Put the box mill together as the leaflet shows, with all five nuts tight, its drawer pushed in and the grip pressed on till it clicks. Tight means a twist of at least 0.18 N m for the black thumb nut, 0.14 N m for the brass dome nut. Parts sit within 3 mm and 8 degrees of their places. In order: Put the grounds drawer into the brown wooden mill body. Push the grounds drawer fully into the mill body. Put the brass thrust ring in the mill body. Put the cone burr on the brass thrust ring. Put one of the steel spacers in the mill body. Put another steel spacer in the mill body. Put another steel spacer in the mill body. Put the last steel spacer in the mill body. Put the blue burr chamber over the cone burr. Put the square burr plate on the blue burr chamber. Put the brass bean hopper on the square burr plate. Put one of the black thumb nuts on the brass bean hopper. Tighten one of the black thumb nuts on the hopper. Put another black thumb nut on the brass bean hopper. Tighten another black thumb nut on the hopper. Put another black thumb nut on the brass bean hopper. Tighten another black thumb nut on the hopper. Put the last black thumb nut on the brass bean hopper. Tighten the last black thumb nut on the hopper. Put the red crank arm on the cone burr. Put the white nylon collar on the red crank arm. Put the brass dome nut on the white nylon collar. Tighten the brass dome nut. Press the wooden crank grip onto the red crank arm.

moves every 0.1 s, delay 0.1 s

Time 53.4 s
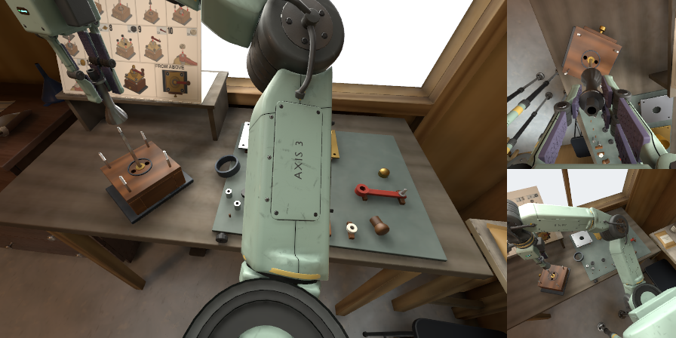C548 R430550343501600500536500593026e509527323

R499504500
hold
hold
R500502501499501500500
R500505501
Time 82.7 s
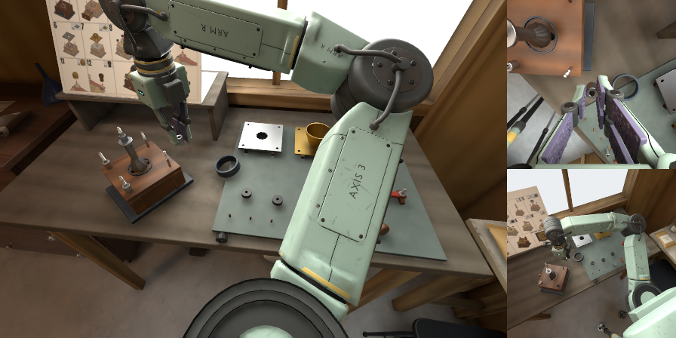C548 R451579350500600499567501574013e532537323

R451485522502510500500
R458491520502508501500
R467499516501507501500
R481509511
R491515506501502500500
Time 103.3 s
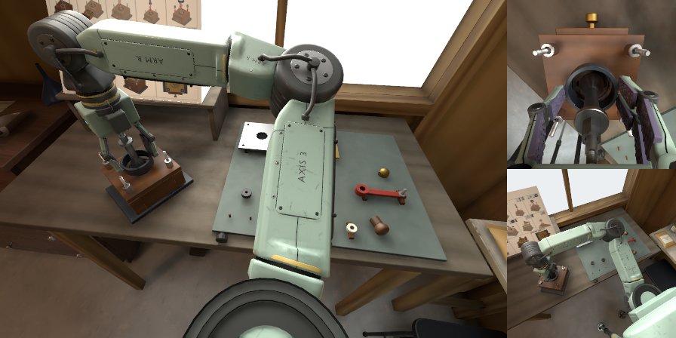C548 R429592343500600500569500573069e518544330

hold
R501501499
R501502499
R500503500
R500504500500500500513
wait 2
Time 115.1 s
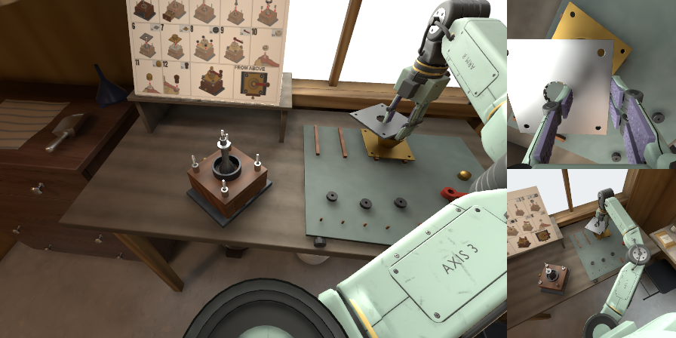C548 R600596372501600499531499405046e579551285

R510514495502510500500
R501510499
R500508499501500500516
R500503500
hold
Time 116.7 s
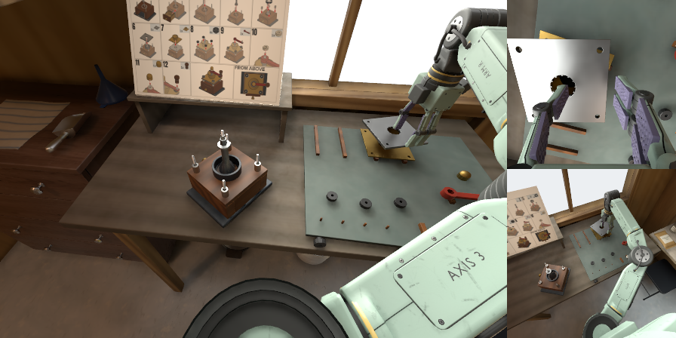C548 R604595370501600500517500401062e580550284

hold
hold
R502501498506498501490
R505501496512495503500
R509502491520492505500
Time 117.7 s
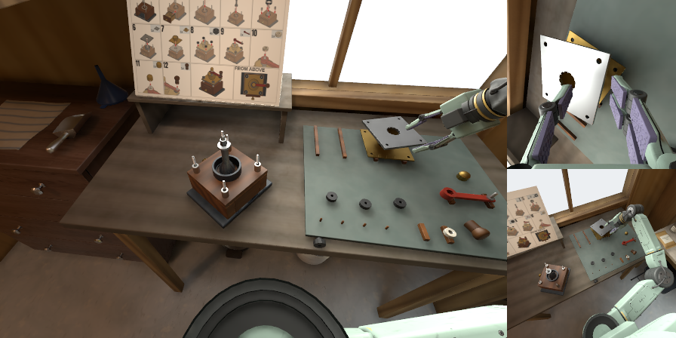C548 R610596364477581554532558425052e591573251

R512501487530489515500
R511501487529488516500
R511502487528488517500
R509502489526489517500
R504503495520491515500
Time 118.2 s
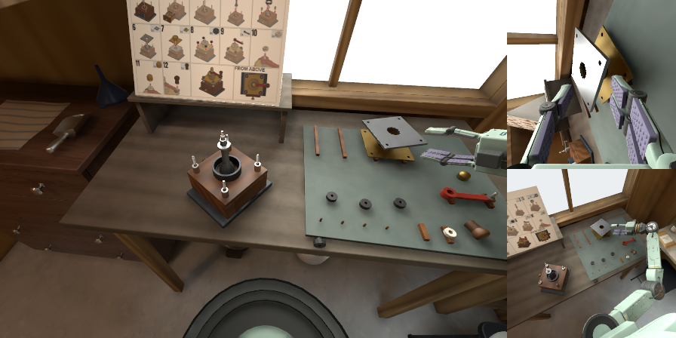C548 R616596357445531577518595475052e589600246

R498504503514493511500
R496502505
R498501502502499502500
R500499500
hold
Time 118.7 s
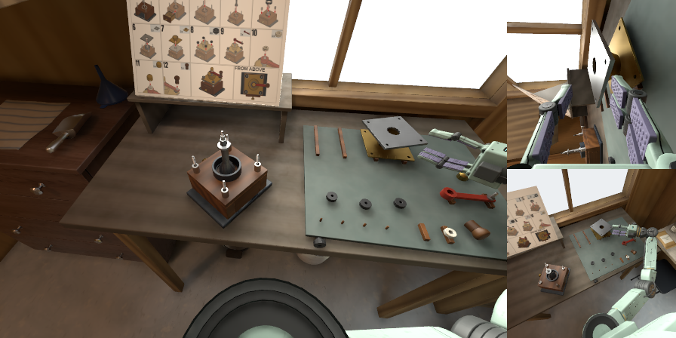C548 R615597358440520577512598485052e587605251

hold
hold
R499500500
R499499500
hold
R500500500
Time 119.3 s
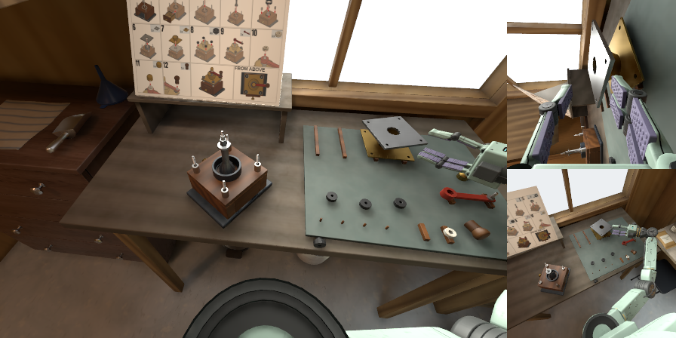C548 R615597358440520577512598484052e587605251

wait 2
Re502495497
Re505486492
R500499500e507478488
Re506475487
Re505475489
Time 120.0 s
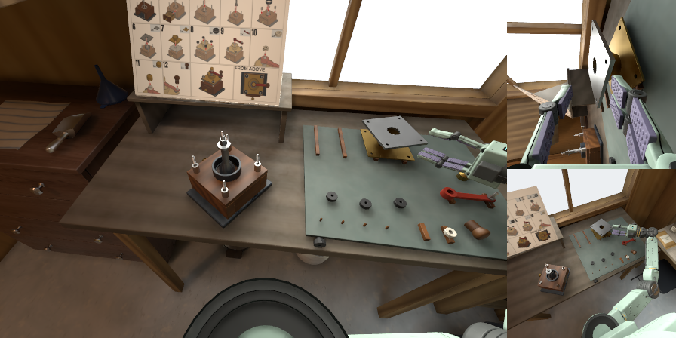C548 R615597358439520577512598484052e589597247

Re505475493
Re504472493
Re503473495
Re503471498
Re502473500
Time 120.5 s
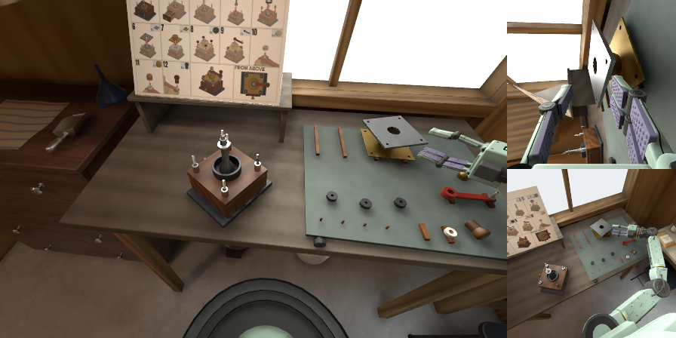C548 R615597358439520577512598484052e591583244

hold
hold
R500501500
hold
hold
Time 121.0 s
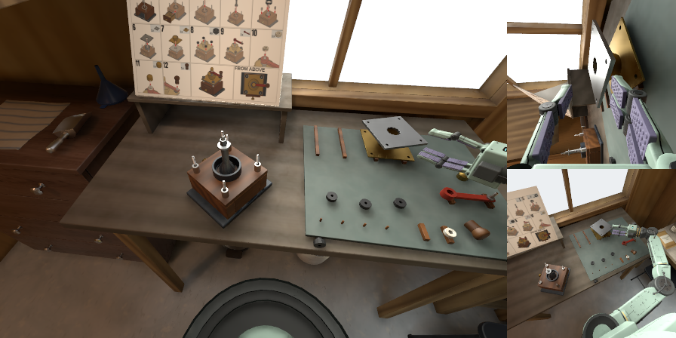C548 R615597358439520577512598484052e591580244

R497501503
R494502507
R492503510
R491503511
R491503512
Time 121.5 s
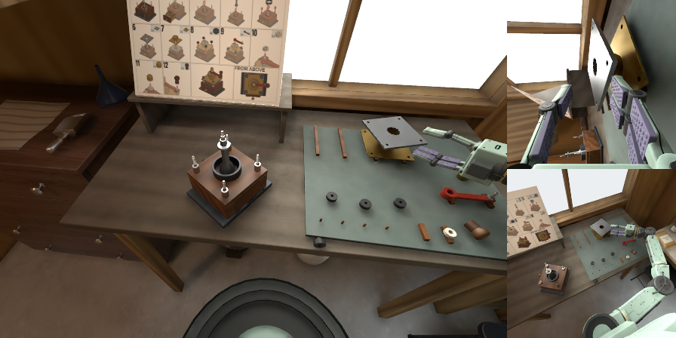C548 R612598361440520577512598484052e591580245

R489503513
R490503512
R492502509
R496501504
R499501501
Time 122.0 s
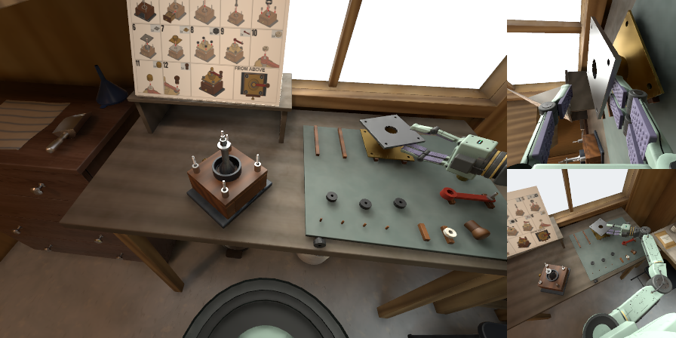C548 R608599366439520577512598484052e591581246

R501500500500500499500
R501500500500500499460
R500500500500500500460
R500500500500500500460
R500499500501500500460
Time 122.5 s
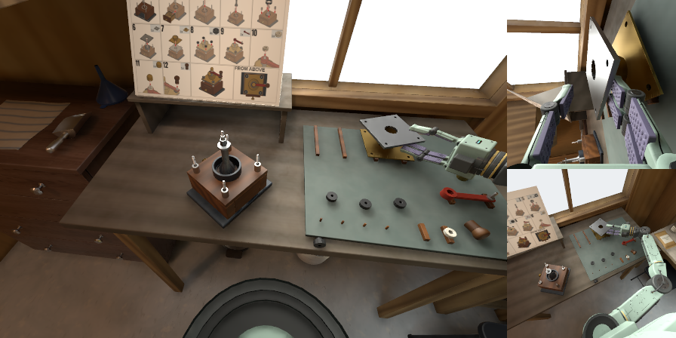C548 R608600366440520577513598484042e591581246

R500499500501500500460
R499500500500500500466
Re500495501
R500499500
hold
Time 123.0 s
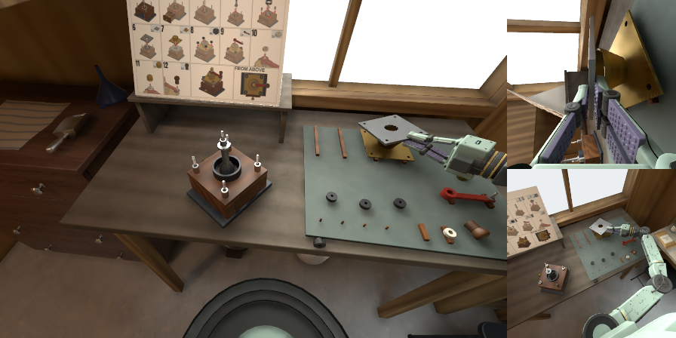C548 R608600366440520577513598484007e591580246

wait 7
R501499499
hold
hold
R499483498501500500500
R494468497501499500500
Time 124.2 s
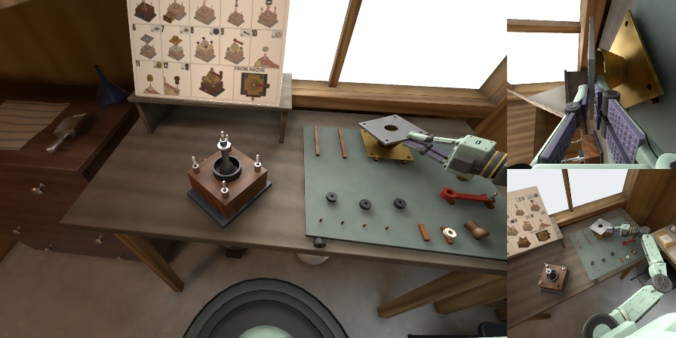C548 R608598366439521577513598484007e591579246

R479463492502496501500
R464469488504493502500
R453478485504492503500
R448482483504491503500e497498475
R445484482504490504500e497497479
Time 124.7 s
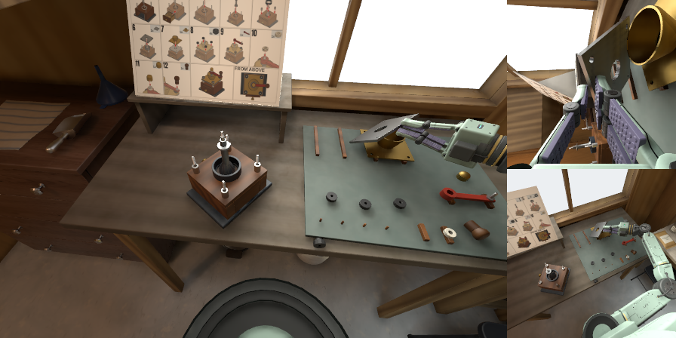C548 R589584360431518571512598487000e590573236

R447488483503490503500e497500482
R459493488501492502500
R480498494
R495501498
hold
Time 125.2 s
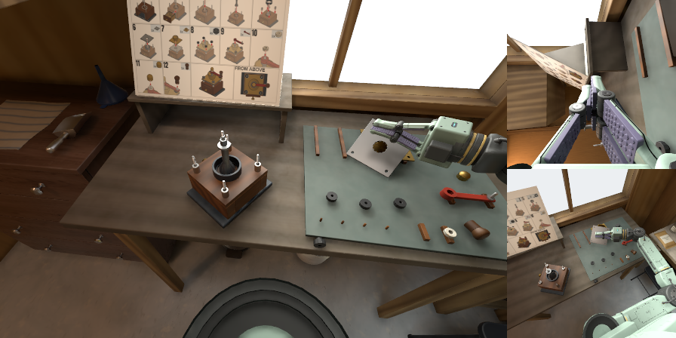C548 R573580355424514564511599491000e590572231

hold
hold
R500500500 B500498500
B500492500
B500482500
B500473500
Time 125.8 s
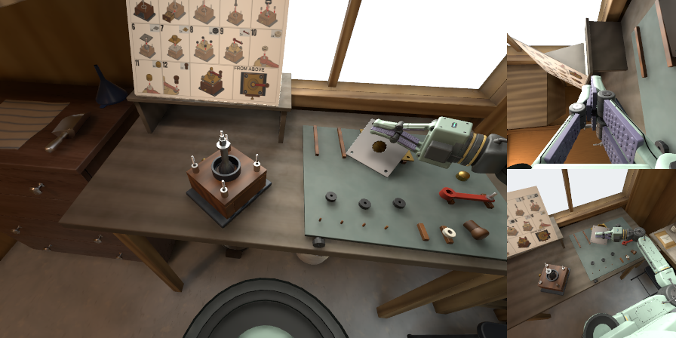C548 R573580355424514563511599491000e591572231

B500469500
B500469500
B500474500
B500482500
hold
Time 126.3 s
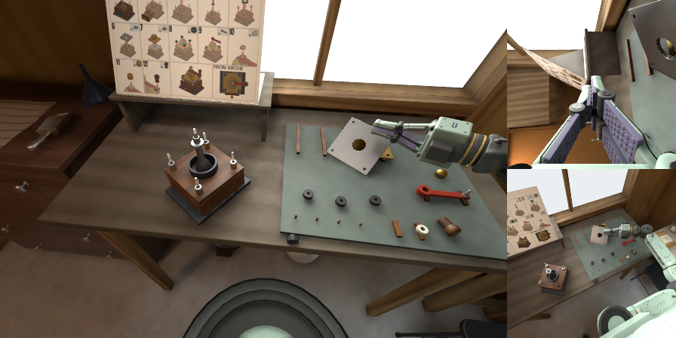C548 R573580355424514563511599491000e590572231

hold
hold
hold
hold
hold
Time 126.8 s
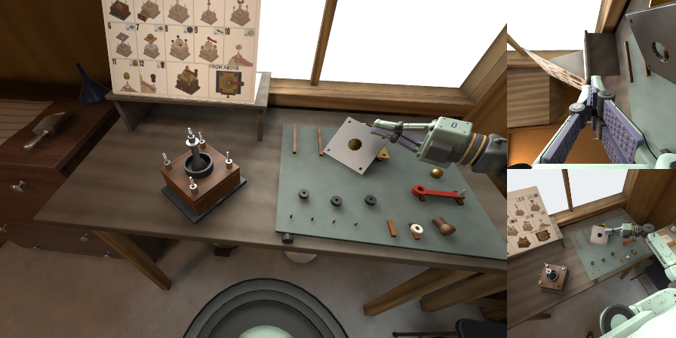C548 R573580355424514563511599491000e590572231

R500500500500500500524
R505503500501498498500
R511507500503495495500
R520514500506491491500
R529520500509487488500
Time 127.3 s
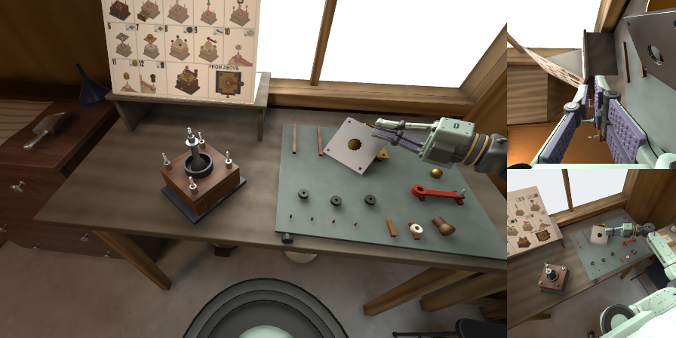C548 R576582355422516560516599494017e591574236

R536525501513485485500
R539528501515484484500
R540528501516484485500
R536527502515485486500
R522524504513488490500
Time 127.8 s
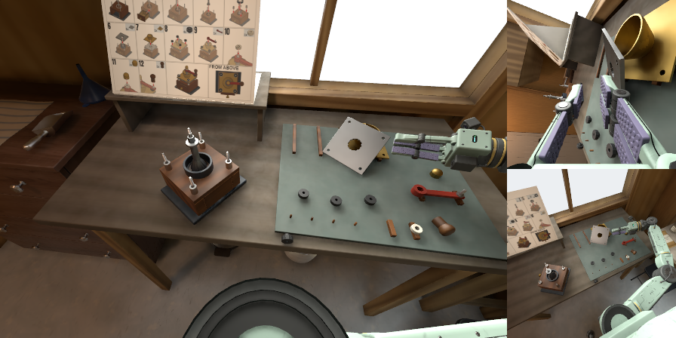C548 R596595355413525543538589526024e590581263

R507520506510491493500
R494514507506495496500
R487509508502498498500
R490504504
hold
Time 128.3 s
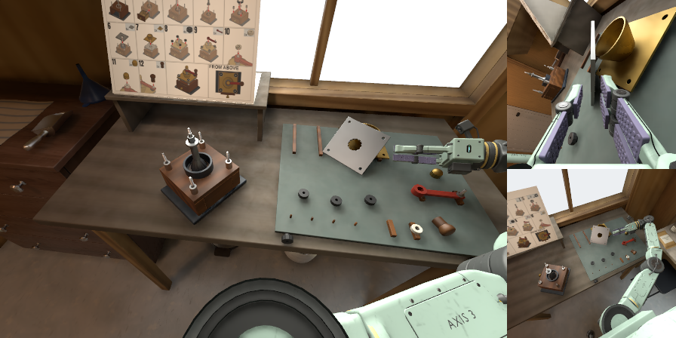C548 R596603358411528536541581541024e589584270

R500500500
hold
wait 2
R500501501
R500502501
hold
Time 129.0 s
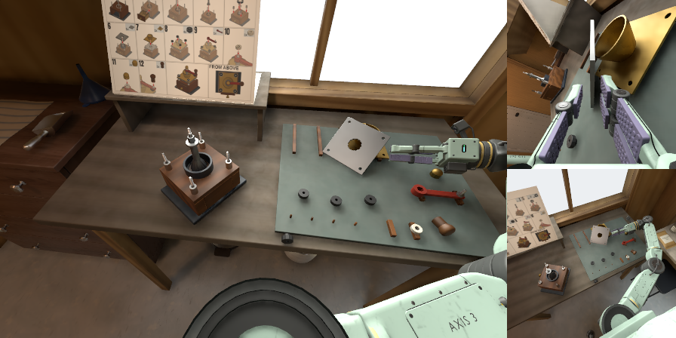C548 R596604358411528536542581540024e589584270

hold
hold
R496501502
R491502503
R488504505e501499492
R487504505
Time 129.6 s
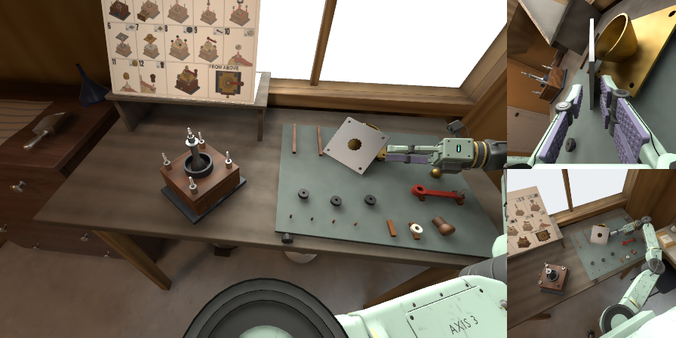C548 R592605360411528536542581540024e589585268

R486504506
R486504506
R487504505
R489504504
R493502502
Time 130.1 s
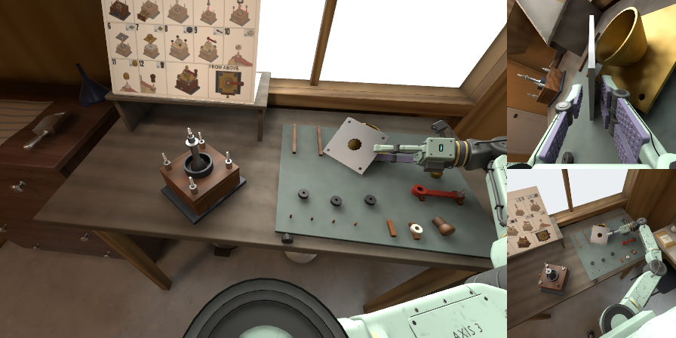C548 R586607362411528536542581540024e590586265

hold
R500500500
R501500500500500499476
R500500500
hold
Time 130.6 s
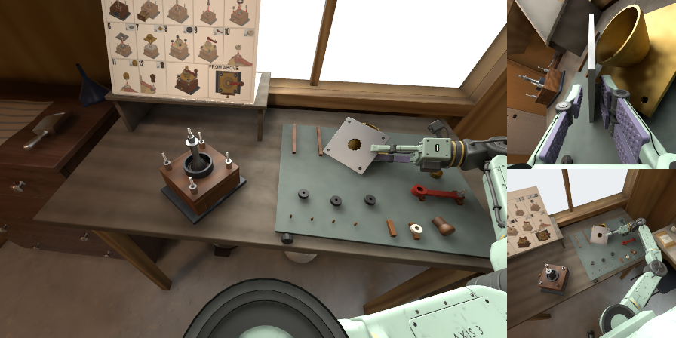C548 R585607363411529536543581540019e590586265

hold
hold
hold
hold
hold
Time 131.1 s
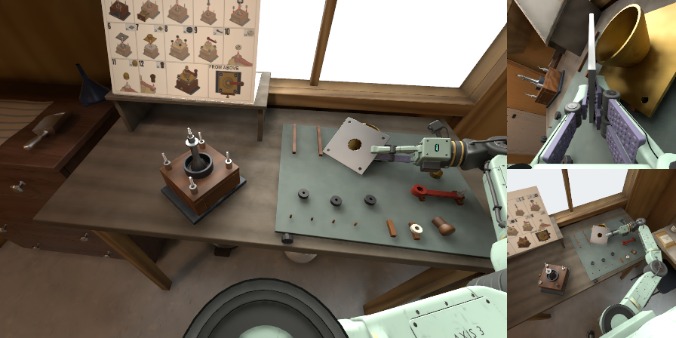C548 R585607363411529536543581540007e590586265

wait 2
R500494500
R499488499
R498480498501500501500
R498476498
R499474498
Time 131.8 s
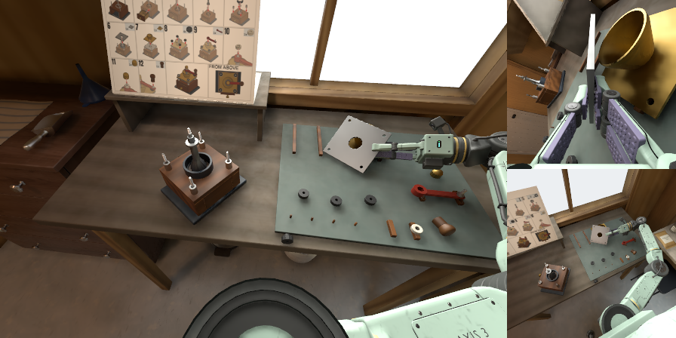C548 R584602362412530536544581539007e590582264

R499475498
R499479498
R498483498502500502500
R499490499
R500494499
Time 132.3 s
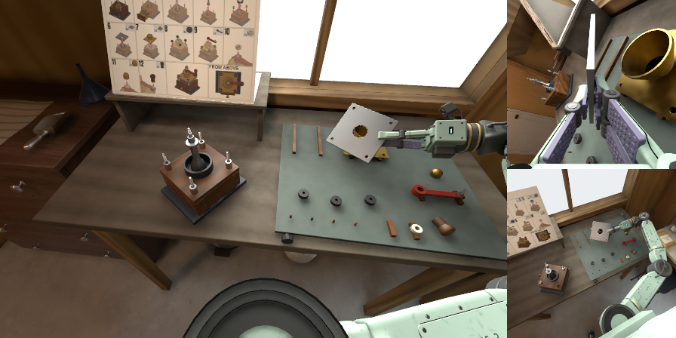C548 R584593361412529536543581540007e590579262

hold
hold
R500498500502500503500
hold
R494494498501500503500
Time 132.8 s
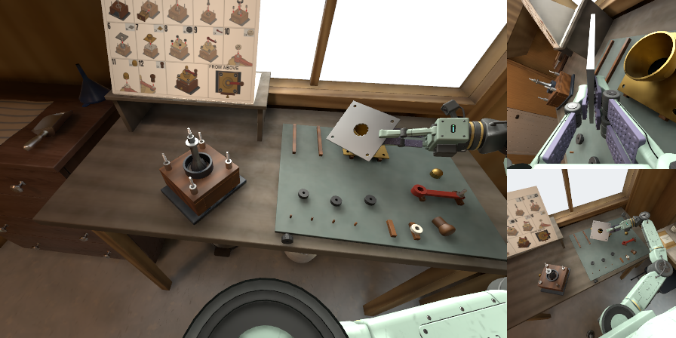C548 R584592361411528536542581541007e590579262

R485485495499499503500
R474480493498499504500e502490483
R466482491497499505500e503491481
R462486490496498506500e502496480
R462486489496498507500e501501482
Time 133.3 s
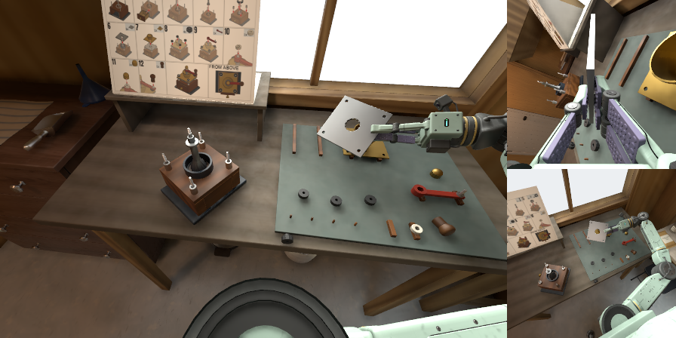C548 R572586359410526534539585537007e591576254

R461486489496498507500e501500483
R461486489496499507500e500498483
R462486489496499506500e501499486
R462487489496499507500e500501487
R461484489497498507500e500500491
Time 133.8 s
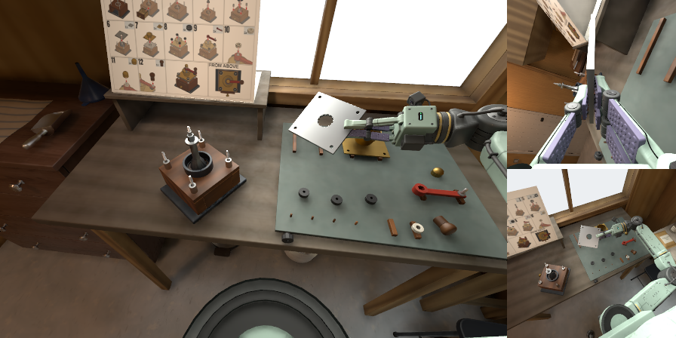C548 R551580353407521530530591529007e591573245

R461488489496498507500e500501491
R461486490496499507500e499498491
R462486490496499507500e500499492
R463487490497499506500e500501494
R462486490497499506500e500501494
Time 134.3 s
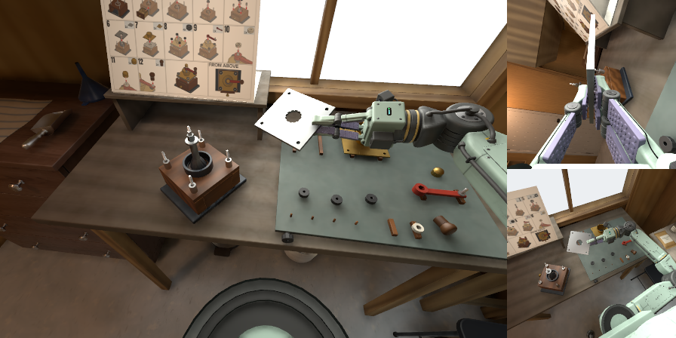C548 R531573348405515527521595522007e591571241

R462488490496500507500e500502496
R461486490496500507500e500501498
R461486489496499507500
R462487489496499507500
R462487490496500507500
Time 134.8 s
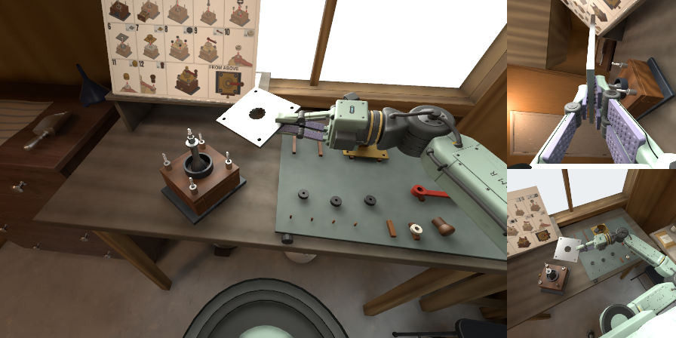C548 R510568343404509526513598514007e591570240

R461486490497500507500
R461486490497499507500
R462487491496499507500
R464489491496500507500
R467492491497500506500
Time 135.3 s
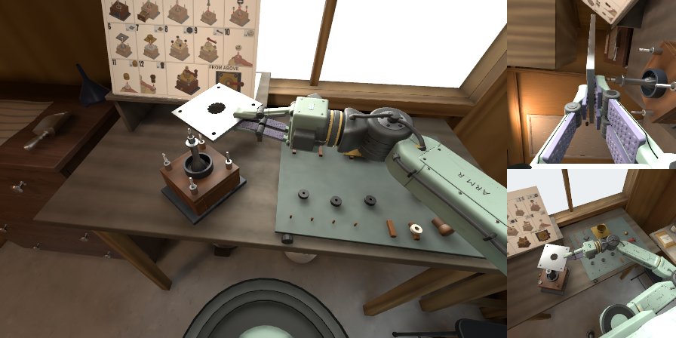C548 R490562338403502525503600505007e591569243

R474500493498500506500
R481509495499500505500
R489516498
R496518499
R499514500
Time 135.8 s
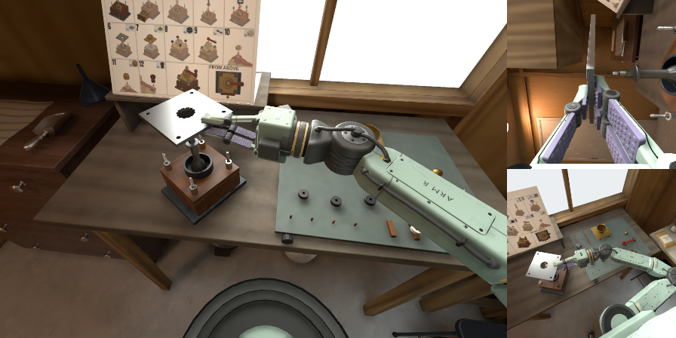C548 R479566335403498525498600501007e592574247

R500506500
R500500500
hold
hold
R501504499500500503500
R501511498
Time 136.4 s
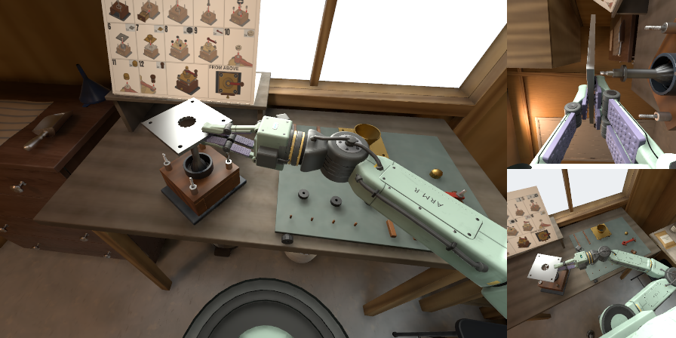C548 R479569335403498525498600501007e592576246

R500519498500500503500
R500524498e500510498
R500527499e499512499
R500526499e499515500
R499520499e499518500
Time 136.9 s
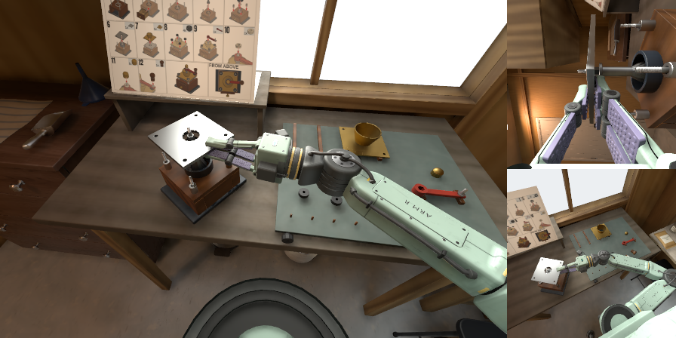C548 R479581335403496526496600500007e591581246

R499517499e499516500
R500508500e499509501
Re500507499
Re500505499
Re499508500
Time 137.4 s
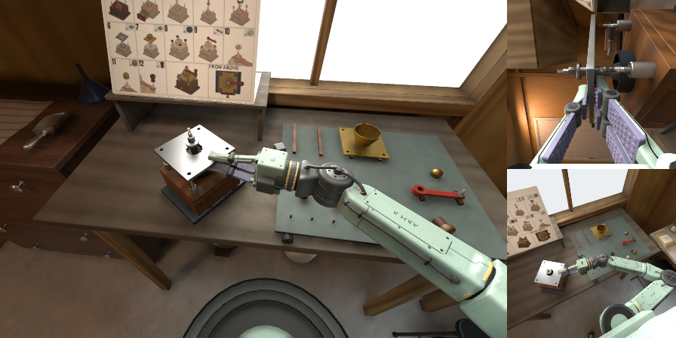C548 R479587335403497526497600500007e591584246

Re500506499
Re500505499
Re500505499
R500499500e500508499
R500501500e499510500
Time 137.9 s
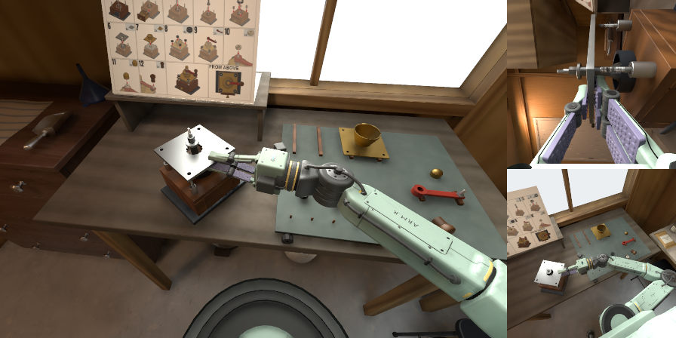C548 R479587335403497526497600500007e591584246

R500503500e499510500
R500505500e499508501
R500505500e500508499
R500502499501500501500e499508499
Re499507499
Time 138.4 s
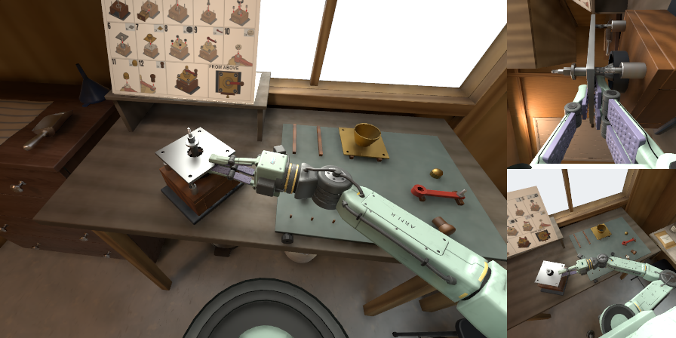C548 R479590335403497526497600500007e591585246

Re500506498
Re499507500
Re499507500
Re499507500
R500499500e500506499
R499503500e499508501
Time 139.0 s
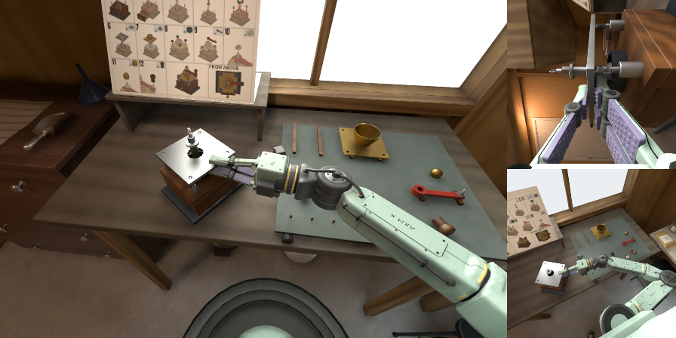C548 R479590335403497525497600500007e591585246

R499507500502500502500e499512500
R499508500e500513498
R500508500e499512499
R500507500e499511499
R500507499500500500510e499509498
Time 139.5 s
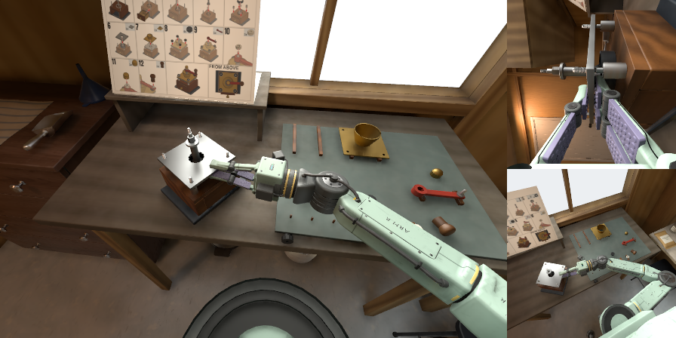C548 R479595335403497525497600501007e591589246

R500504499500500500509e499508498
hold
hold
R500501501
hold
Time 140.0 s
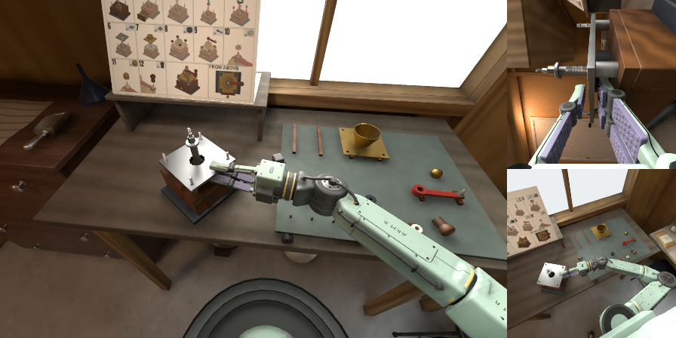C548 R479596335403497525497600501016e591590246

hold
R507501498
R517500496
R531500493
R542500492499500499500
R549500495498499495500
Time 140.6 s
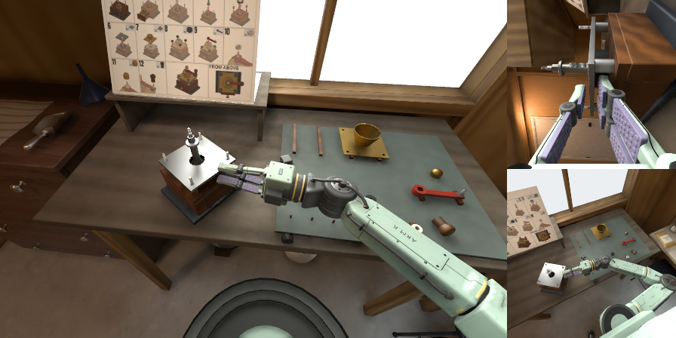C548 R488596333403497526497600501016e590588236

R550499501498499491540
R551499511497499486540
R549498519495498481540e501446515
R547498526494498477540e499439525
R547498531494498475540e495438532
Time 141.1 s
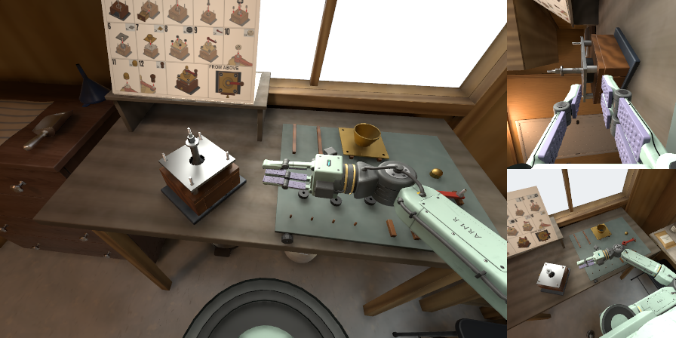C548 R514596337405522524521598495035e590565236

R546498532494498474540
R546497532494498473540e489455538
R547497533494498473535e492475538
R547497533494498473500e494489539
R547497533495498473500e494495541
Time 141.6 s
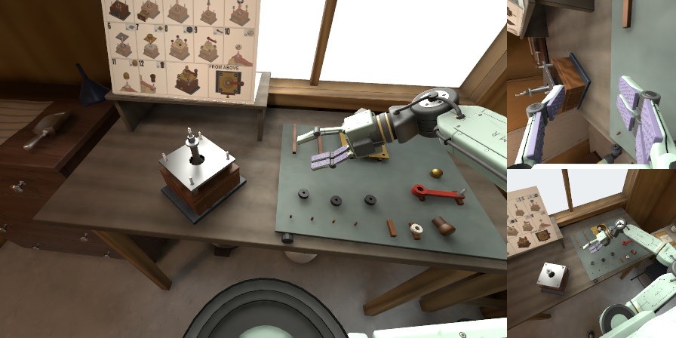C548 R539595353425564516563577487080e586547256

R547497532495499473500e493498542
R549497533495499472500e490497545
R549498533495499472500e487496546
R547498533495499472500e482491546
R547497532495498473500e476486544
